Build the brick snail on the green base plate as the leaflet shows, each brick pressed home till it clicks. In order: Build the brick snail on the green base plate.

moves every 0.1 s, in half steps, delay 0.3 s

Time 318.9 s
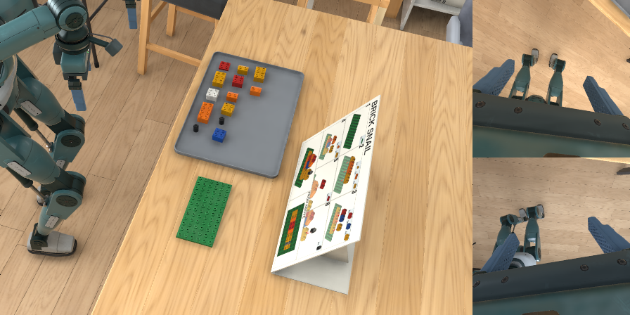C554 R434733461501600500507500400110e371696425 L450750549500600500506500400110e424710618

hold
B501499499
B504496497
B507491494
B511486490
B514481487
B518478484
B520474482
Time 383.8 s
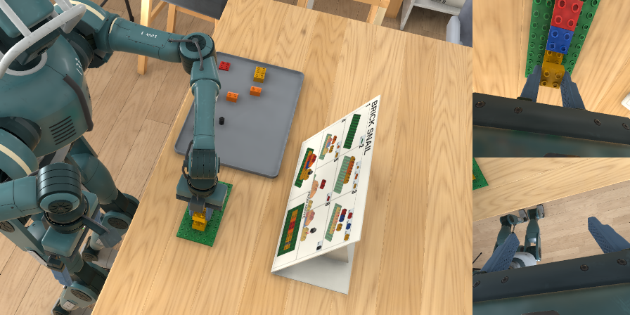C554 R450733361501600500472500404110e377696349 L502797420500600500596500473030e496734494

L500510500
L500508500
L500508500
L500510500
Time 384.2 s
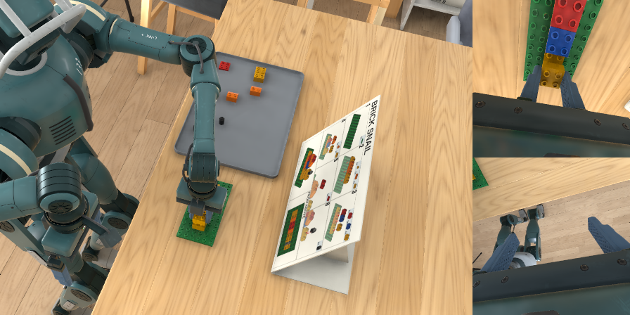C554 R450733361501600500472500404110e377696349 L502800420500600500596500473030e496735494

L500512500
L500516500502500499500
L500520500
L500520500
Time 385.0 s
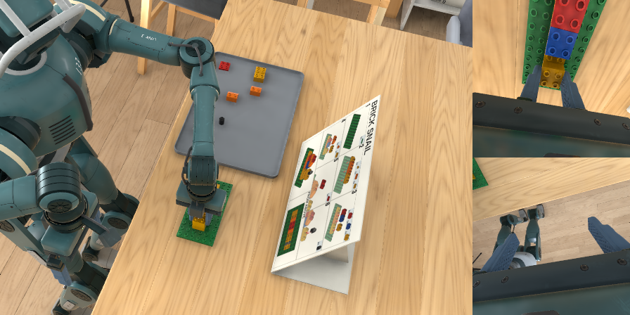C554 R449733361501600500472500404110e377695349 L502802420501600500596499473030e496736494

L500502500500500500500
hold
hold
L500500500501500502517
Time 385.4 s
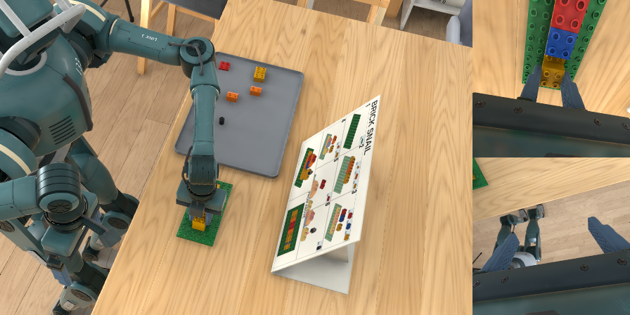C554 R449733361501600500472500404110e377696349 L502802420500600500596499473030e496736494

hold
L500502500500500500500
hold
L500498500
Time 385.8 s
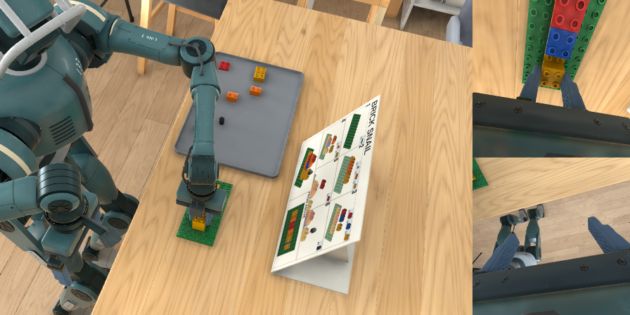C554 R450733361501600500472500404110e377696349 L502802420500600500596500473041e496736494

L500488500
L500472500
L503450508
L507436522
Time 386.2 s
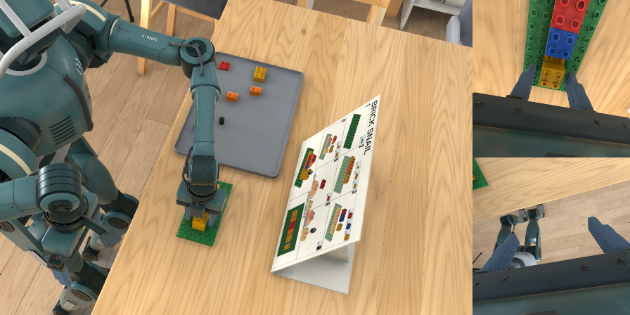C554 R450733361501600500472500404110e377695349 L502803420500600500596500473047e496736494

L518442553
L529458584
L537476603
L537490605
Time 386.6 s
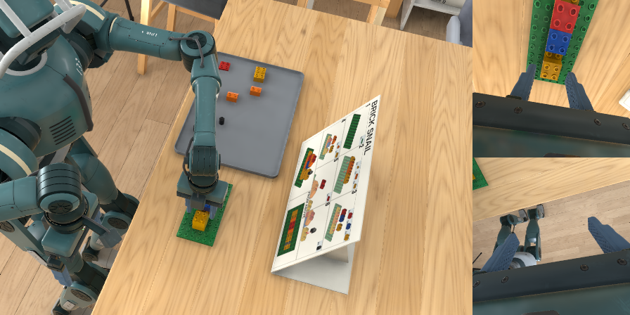C554 R450733361501600500472500404110e377695349 L503792423500600500596500473047e497730500

L536498608
L536502608e497496600
L536504608e490496598
L538504607
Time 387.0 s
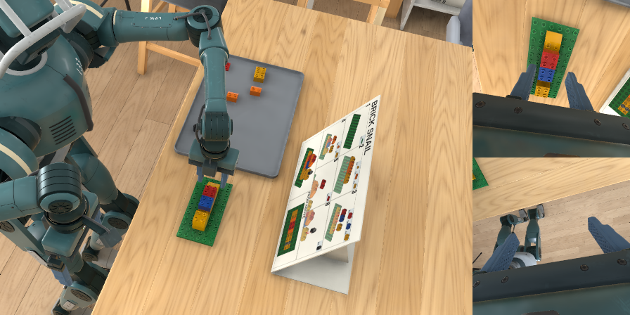C554 R450733361501600500472500404110e377696349 L510787444500600500596499473047e500728522

L537502605501498502500
L536502608
L536502608
L538504607
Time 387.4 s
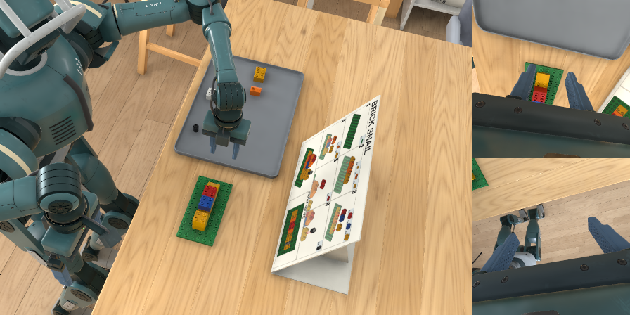C554 R450733361501600500472500404110e377696349 L517788464501600500596499473047e498728537

L538504607
L535504607
L536502608e460504563
L536502608e462504554
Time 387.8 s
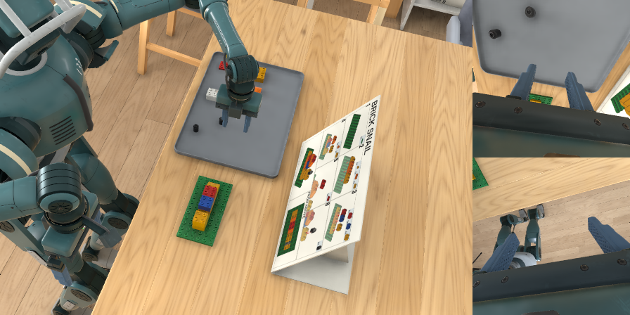C554 R450733361501600500472500404110e377696349 L525788490500600500597500474047e490731559

L538502607e467506544
L537504605
L536506601
L532512592
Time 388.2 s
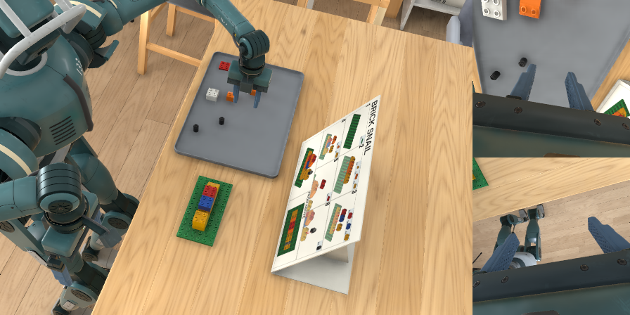C554 R450733361501600500472500404110e377696349 L532789512500600500597500474047e481732571

L524528568
L515542545
L507538522
L501528509
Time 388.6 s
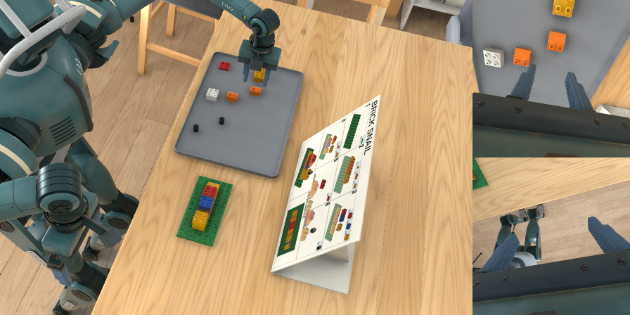C554 R450733361501600500472500404110e377696349 L539791533500600500597500474047e477735576

hold
L500504500
L502500499
hold
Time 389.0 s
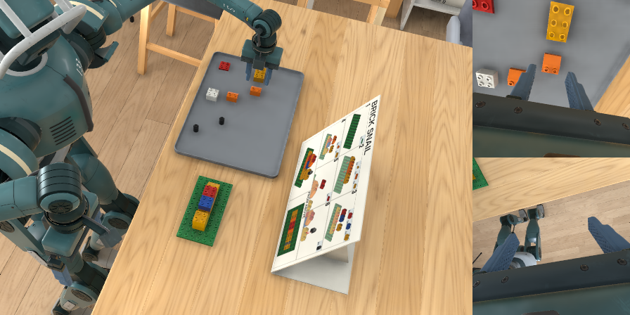C554 R450733361501600500472500404110e377696349 L540798537499600500597500474047e476737577

L500502500500498500500
L500506500
L500512500500498500500
L500524500500496500500
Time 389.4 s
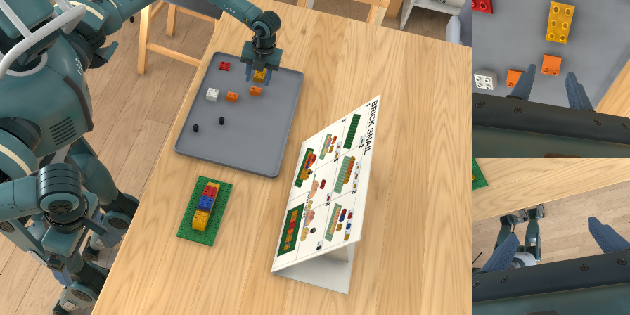C554 R450733361501600500472500404110e377696349 L541798537500600500597500474047e476737576

L500534500500494500500
L500536500
L500532500
L500522500
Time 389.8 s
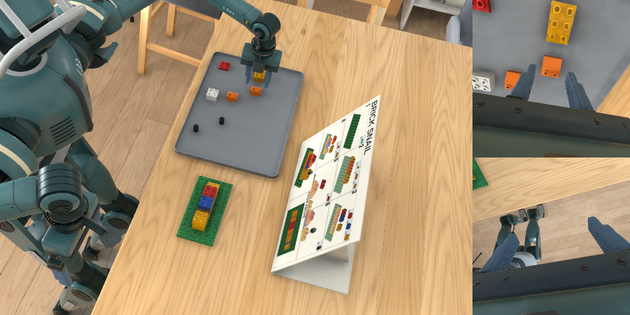C554 R450733361501600500472500404110e377696349 L541802537500600500597500476047e477738576

L500514500
hold
L500502500
hold
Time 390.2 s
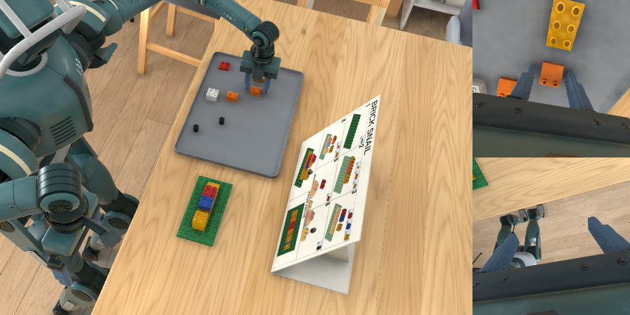C554 R450733361501600500472500404110e377696349 L541807537499600500597500478047e477740576

hold
L500500500500500500460
L500500500500500500460
L500500500500500500460
L500500500500500500467
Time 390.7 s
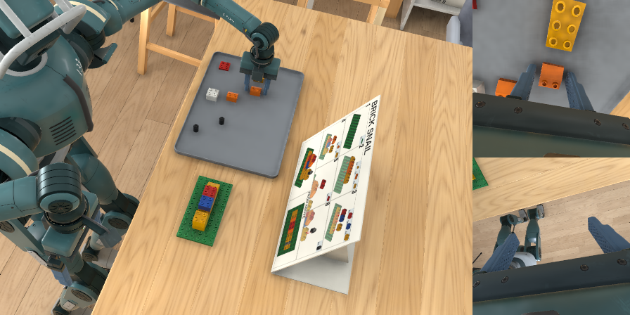C554 R450733361501600500472500404110e377696349 L541808537500600500597500478047e477740576

hold
hold
L500494500
L500482500
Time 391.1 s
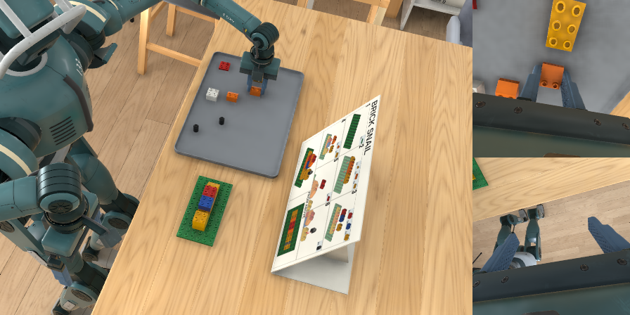C554 R450733361501600500472500404110e377696349 L541808537500600500597500478031e477740576

L499464496e497484502
L497444492e497478502
L492430477e502474496
L485426452
L476436427500502500500
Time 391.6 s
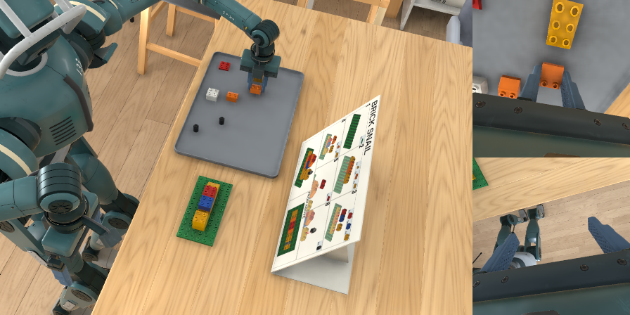C554 R450733361501600500472500404110e377695349 L541803536500600500597500478031e477737576

L469456410
L465476401
L465490396
L465496396498502501500
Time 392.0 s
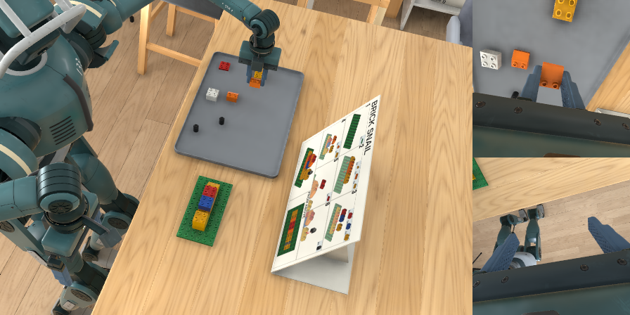C554 R450733361501600500472500404110e377696349 L537789525500600500597500477031e479733573

L463498397e535486448
L463498397500502500500e534484443
L463496397500502500500e534484436
L464498399
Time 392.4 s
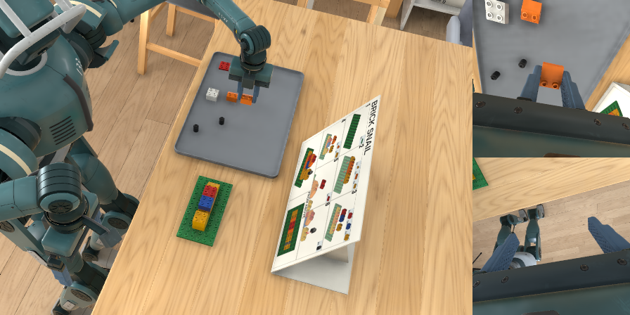C554 R450733361501600500472500404110e377696349 L529786504500600500597500476031e486731564

L464498399498502501500
L465498396
L465498396
L465498396
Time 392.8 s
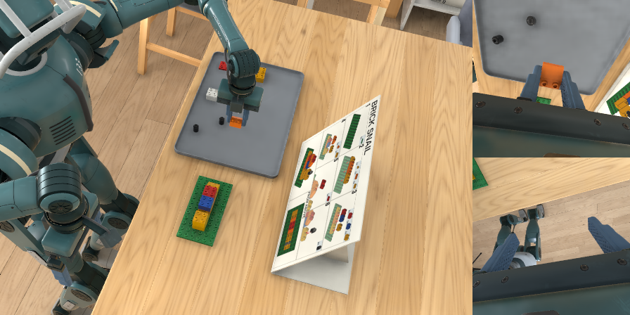C554 R450733361501600500472500404110e377696349 L522786482500600500597500475031e494728550

L463498397500502500500
L465498401e510490410
L466498405e503490414
L471510421
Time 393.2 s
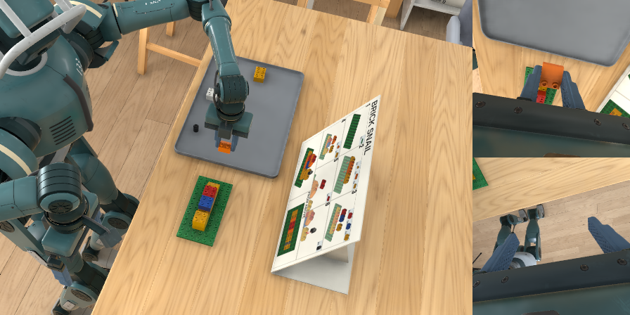C554 R450733361501600500472500404110e377696349 L514785460499600500597501474031e499727531

L481528446497502499500
L492538469
L497534488
L498522497500500500500
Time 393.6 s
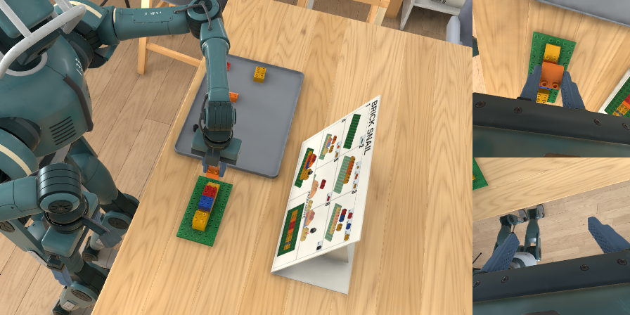C554 R450733361501600500472500404110e377696349 L508787442499600500596501474031e499727516

L500510500
L500504500
hold
hold
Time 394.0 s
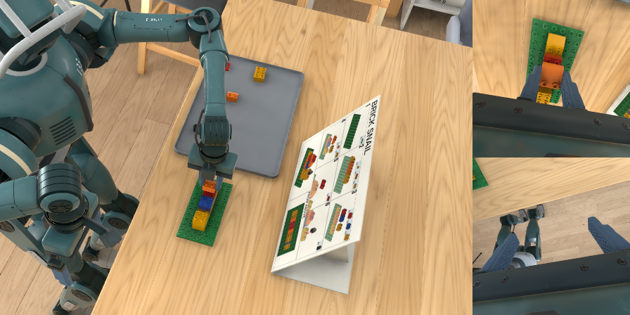C554 R450733361501600500472500404110e377696349 L507793439499600500596501473031e500730514

hold
L500508500
L501516502
L501516502
L500510500
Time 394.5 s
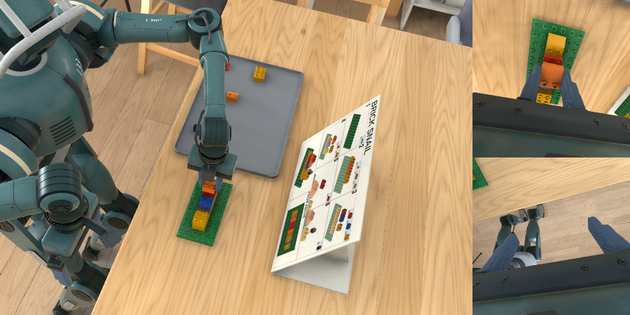C554 R450733361501600500472500404110e377696349 L507793439499600500596501473031e500730514

L500508500
L500510500
L500510500
L500512500
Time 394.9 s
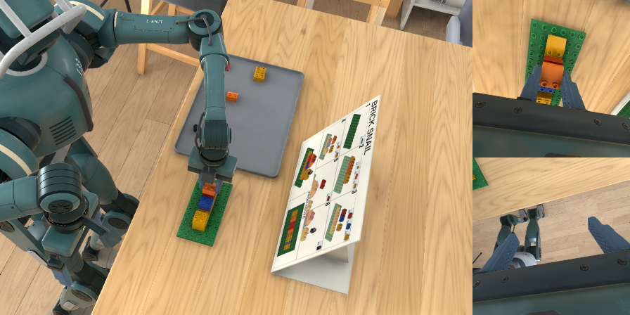C554 R450733361501600500472500404110e377696349 L507796439499600500596501473031e500732514

L500516500502500499500
L500520500
L500518500
L500516500499500503500
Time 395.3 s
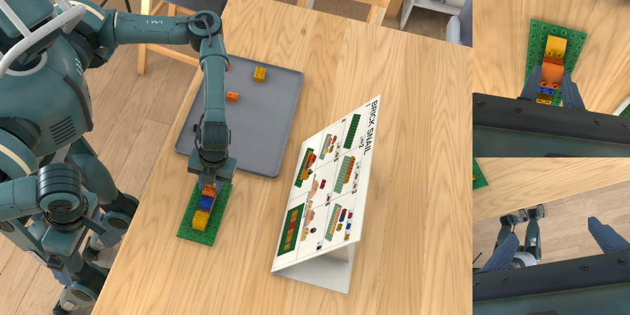C554 R449733361501600500472500404110e377696349 L507797439500600499596500473031e500732514

hold
L500514500498500501500
L500508500
L500502500
L500500500500500500500
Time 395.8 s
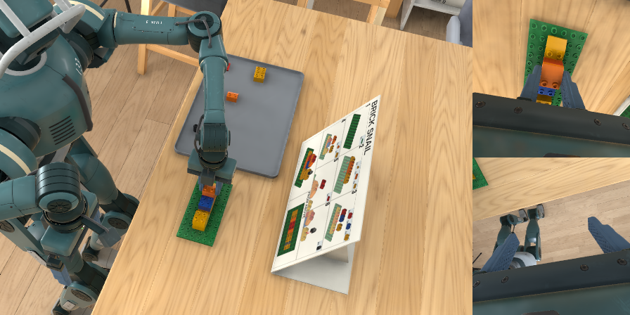C554 R449733361501600500472500404110e377696349 L507798439500600500596500473031e500733514

hold
hold
L500500500500500500516
hold
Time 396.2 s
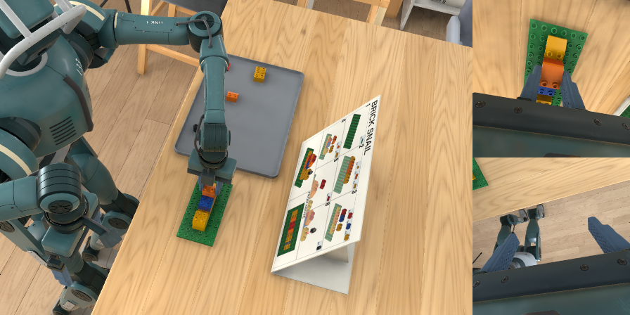C554 R450733361501600500472500404110e377696349 L507798439500600500596500473031e500733514

hold
hold
L500494500
L500482500
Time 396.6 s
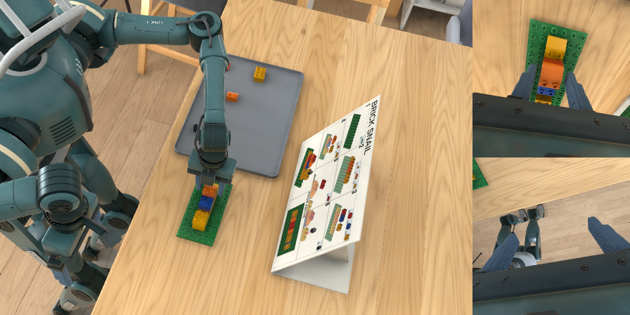C554 R450733361501600500472500404110e377696349 L507798439500600500596500473047e500733514

L501464504500498500500
L502444511500492500500
L507440529500474500500
L510452555500448500500
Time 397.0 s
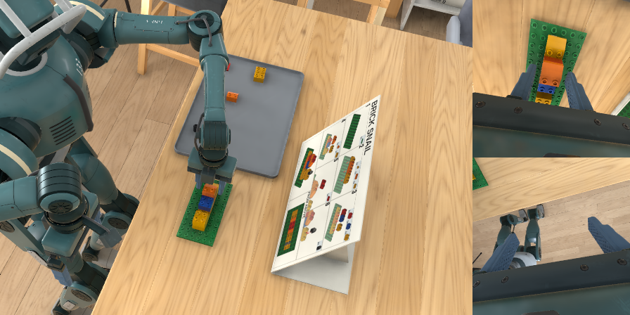C554 R450733361501600500472500404110e377696349 L507794439500600500596500473047e500731514

L512470576501430502500
L515486584501422502500e492480578
L515498584501418502500
L514504582500418500500
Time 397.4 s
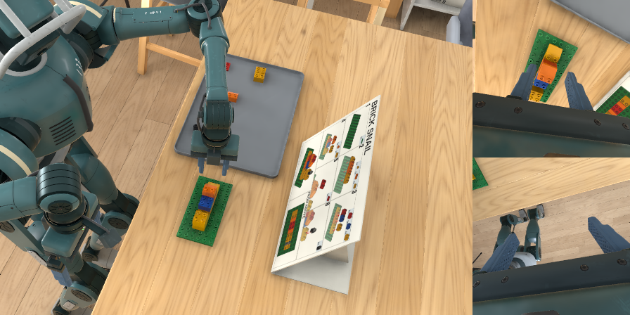C554 R450733361501600500472500404110e377696349 L509784450500600499600500506047e499725525

L515506584500420500500
L515506584500420500500
L515506584501418502500
L517508583501418502500e472500567
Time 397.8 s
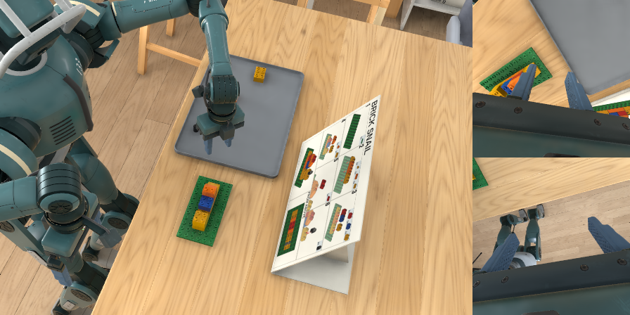C554 R450733361501600500472500404110e377696349 L512784467500600499580500561047e496724542

L517506583501420502500e469502566
L515506584501420502500e467506565
L514508582501420502500e464506562
L515508581502418499500
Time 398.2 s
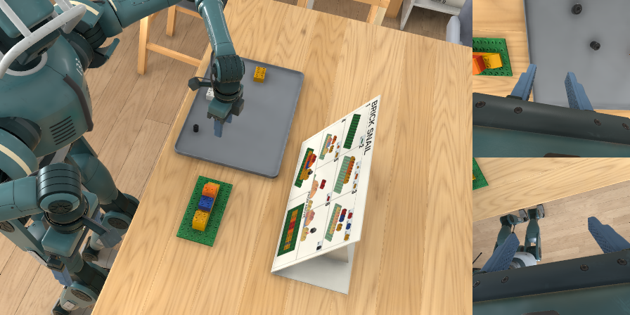C554 R450733361501600500472500404110e377696349 L515785485500600499532501595047e490724557

L514506582503420501500
L515506584501420502500
L515508584500420500500
L515508584500418500500
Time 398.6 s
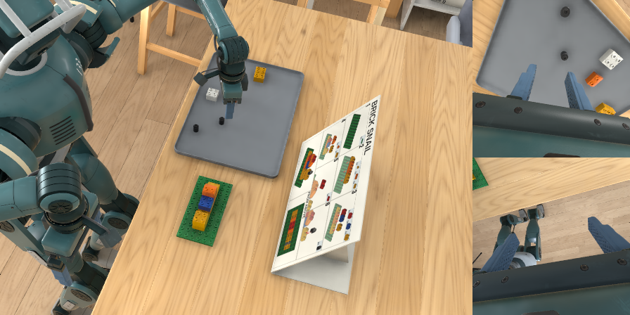C554 R450733361501600500472500404110e377696349 L518787503500600499473501596047e482726569

L514510579501422502500
L514518575503426501500
L510528558503436501500e476508521
L508538541501450502500
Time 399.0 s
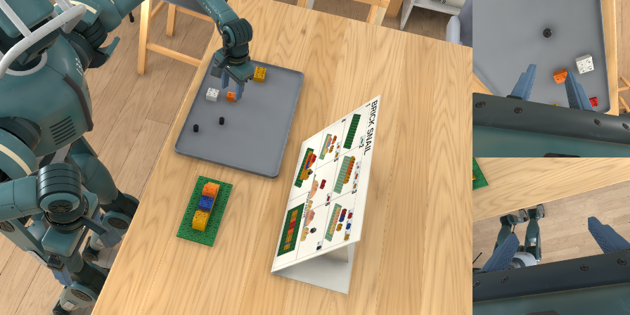C554 R450733361501600500472500404110e377696349 L521789520500600499424501565047e473730579

L504536521500468500500
L501530512500482500500
L499518503500492500500
hold
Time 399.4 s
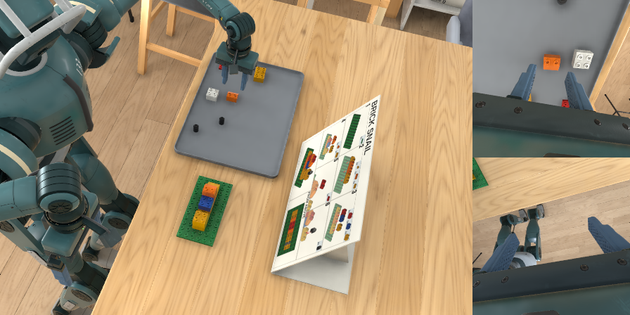C554 R450733361501600500472500404110e377696349 L523796529500600500405500533047e469733582

hold
hold
L500506500500498500500
L500514500500496500500
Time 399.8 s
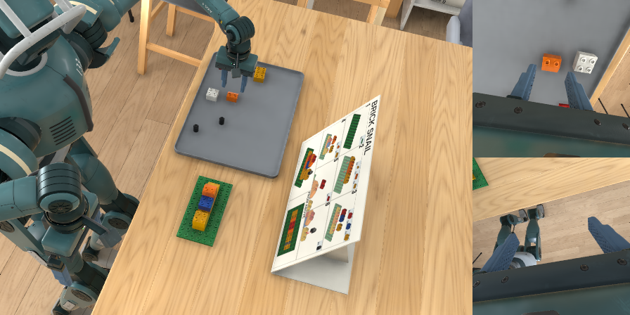C554 R450733361501600500472500404110e377696349 L523798530500600500404500529047e469733582

L500526500500494500500
L502532499502492499500
L500534500
L500530500
L500524500
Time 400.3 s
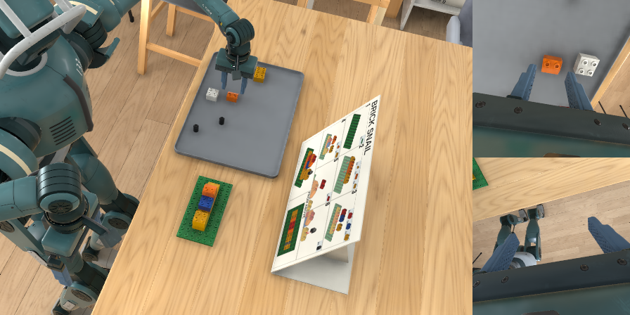C554 R450733361501600500472500404110e377696349 L523802530500600500403500526047e470734582

L500514500
L500506500
hold
hold
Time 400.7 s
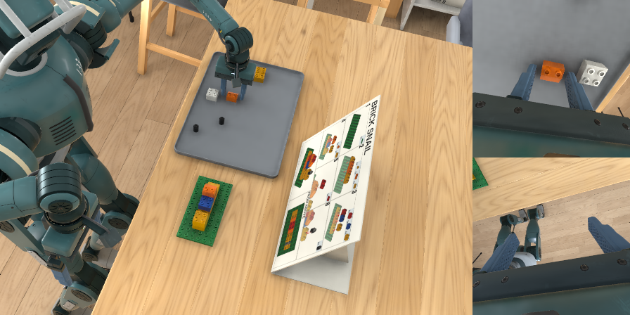C554 R450733361501600500472500404110e377696349 L523807530500600501403500524047e470735581

L500500500500500500460
L500500500500500500460
L500500500500500500460
L500500500500500500466
